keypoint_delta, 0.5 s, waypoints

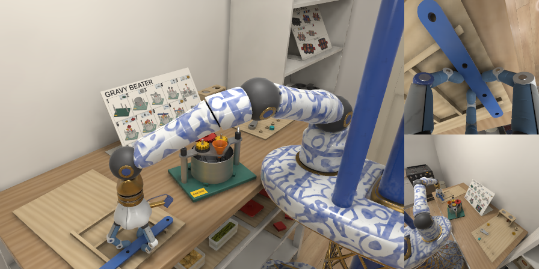R -169 632 573, -1 100 0, -14 0 -99, 34, tips 0 -24 132, 24 14 133, -20 11 132. Base. Camera 1526, 0 47 88, 100 0 0

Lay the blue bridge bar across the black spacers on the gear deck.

R506419508497500485501500515t500501499i494496497m503500499 B500500500
